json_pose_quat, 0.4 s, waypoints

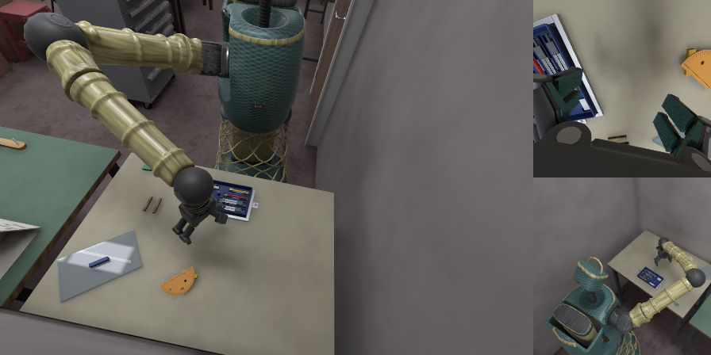R 739 -160 90, -8 -6 -100, 75 -66 -2, 111. Base. Camera 1061 -32 776, -60 8 -80, 0 99 10
{"arm": {"position": [0.739, -0.160, 0.090], "rotation": [0.010, 0.909, 0.413, -0.046], "gripper": 0.111}, "base": [0.000, 0.000, 0.000]}

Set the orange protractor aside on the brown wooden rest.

{"arm": {"position": [0.847, -0.214, 0.062], "rotation": [-0.042, 0.976, 0.213, -0.034]}}
